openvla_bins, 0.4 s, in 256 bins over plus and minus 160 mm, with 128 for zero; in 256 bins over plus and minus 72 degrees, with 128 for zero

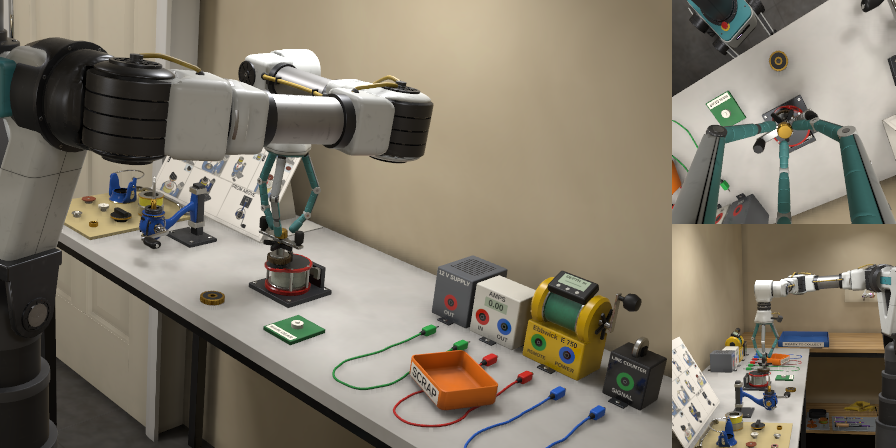R -101 6 1687, -9 94 33, 23 -30 92, 29, tips 0 -20 199, 18 10 199, -18 10 199. Base. Camera 715, 9 -94 -33

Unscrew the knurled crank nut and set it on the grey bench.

128 128 128 121 202 154 42 128 128 128 128 128 128 128 128 128 128 128 128
